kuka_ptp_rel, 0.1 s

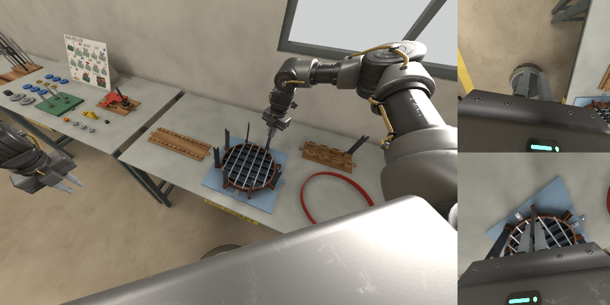R joints 96 38 -115 83 -69 7 17, 574 -347 145, 0 1 -100, -88 -48 0, 6. L joints 113 55 -121 113 -74 7 1, 462 400 223, 0 0 -100, 59 -81 0, 18. Torso joints 786. Base. Head -15 53. Camera 122 -19 693, 58 -16 -80, -26 -97 0

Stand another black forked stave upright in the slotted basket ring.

R: GRIP(0.0)
L: PTP_REL {A1 -0.02, A2 -0.01, A3 -0.01, A4 -0.07, A5 0.01, A6 0.01, A7 -0.06}
